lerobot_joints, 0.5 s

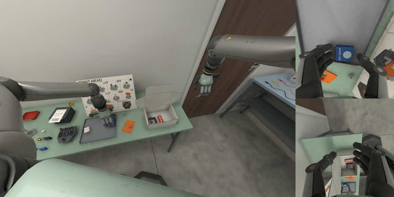R joints 114 17 -132 65 -68 35 -66, 669 -217 264, 0 0 -100, -93 -38 0, 44, tips 0 -32 145, 23 30 147, 0 30 147, -23 30 147. L joints 92 61 -123 101 -60 -5 -20, 463 390 43, 0 1 -100, 85 52 0, 64, tips 0 41 145, 23 -40 147, 0 -40 147, -23 -40 147. Torso joints 844. Base. Camera 135 17 720, 66 13 -74, 20 -98 0
{"right_j1.pos": 114.5, "right_j2.pos": 17.3, "right_j3.pos": -132.0, "right_j4.pos": 65.3, "right_j5.pos": -67.6, "right_j6.pos": 35.1, "right_j7.pos": -65.9, "right_grip.pos": 35, "right_thumb_x.pos": 0.0, "right_thumb_y.pos": -31.6, "right_thumb_z.pos": 145.0, "right_index_x.pos": 23.0, "right_index_y.pos": 29.8, "right_index_z.pos": 146.6, "right_middle_x.pos": 0.0, "right_middle_y.pos": 29.8, "right_middle_z.pos": 146.6, "right_ring_x.pos": -23.0, "right_ring_y.pos": 29.8, "right_ring_z.pos": 146.6, "left_j1.pos": 92.2, "left_j2.pos": 61.3, "left_j3.pos": -122.7, "left_j4.pos": 101.3, "left_j5.pos": -59.6, "left_j6.pos": -5.2, "left_j7.pos": -20.3, "left_grip.pos": 50, "left_thumb_x.pos": 0.0, "left_thumb_y.pos": 41.4, "left_thumb_z.pos": 145.1, "left_index_x.pos": 23.0, "left_index_y.pos": -40.0, "left_index_z.pos": 146.5, "left_middle_x.pos": 0.0, "left_middle_y.pos": -39.9, "left_middle_z.pos": 146.6, "left_ring_x.pos": -23.0, "left_ring_y.pos": -39.7, "left_ring_z.pos": 146.8, "t1.pos": 844.4, "forward.pos": 0.0, "left.pos": 0.0, "turn_left.pos": 0.0}

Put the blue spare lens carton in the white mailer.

{"right_j1.pos": 114.5, "right_j2.pos": 17.3, "right_j3.pos": -132.0, "right_j4.pos": 65.2, "right_j5.pos": -67.6, "right_j6.pos": 35.1, "right_j7.pos": -65.9, "right_grip.pos": 35, "right_thumb_x.pos": 0.0, "right_thumb_y.pos": -31.8, "right_thumb_z.pos": 145.1, "right_index_x.pos": 23.0, "right_index_y.pos": 30.1, "right_index_z.pos": 146.7, "right_middle_x.pos": 0.0, "right_middle_y.pos": 30.1, "right_middle_z.pos": 146.7, "right_ring_x.pos": -23.0, "right_ring_y.pos": 30.1, "right_ring_z.pos": 146.7, "left_j1.pos": 89.3, "left_j2.pos": 60.0, "left_j3.pos": -122.9, "left_j4.pos": 99.2, "left_j5.pos": -56.8, "left_j6.pos": -6.0, "left_j7.pos": -21.0, "left_grip.pos": 50, "left_thumb_x.pos": 0.0, "left_thumb_y.pos": 40.6, "left_thumb_z.pos": 145.1, "left_index_x.pos": 23.0, "left_index_y.pos": -39.7, "left_index_z.pos": 146.6, "left_middle_x.pos": 0.0, "left_middle_y.pos": -39.6, "left_middle_z.pos": 146.6, "left_ring_x.pos": -23.0, "left_ring_y.pos": -39.3, "left_ring_z.pos": 146.8, "t1.pos": 844.4, "forward.pos": 0.0, "left.pos": -0.1, "turn_left.pos": 0.0}
